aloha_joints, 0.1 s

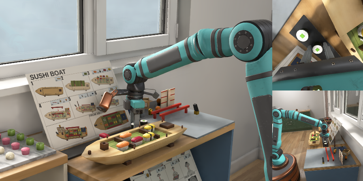R joints -3 15 100 0 65 -65, 780 40 25, 0 0 -100, -93 37 0, 38. Camera -448 1062 596, 74 -62 -25, -64 -77 2
[-0.055, 0.267, 1.738, 0.004, 1.132, -1.135, 0.34]

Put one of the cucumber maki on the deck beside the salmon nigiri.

[-0.055, 0.267, 1.737, 0.004, 1.133, -1.136, 0.33]
